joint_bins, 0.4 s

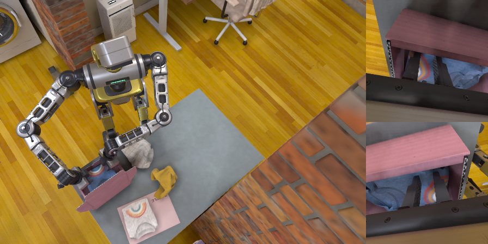R joints 72 55 -81 84 99 -80 -86, 465 -273 29, -11 31 -95, -93 -36 -1, 24. L joints 72 -6 -87 73 67 -71 11, 428 -173 29, 13 -30 -95, 93 37 1, 24. Torso joints 428. Base. Camera 921 -38 1546, -37 21 -90, 32 94 8

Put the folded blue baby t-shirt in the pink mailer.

132 132 132 132 129 125 128 62 134 128 130 134 127 121 133 62 128 128 128 128
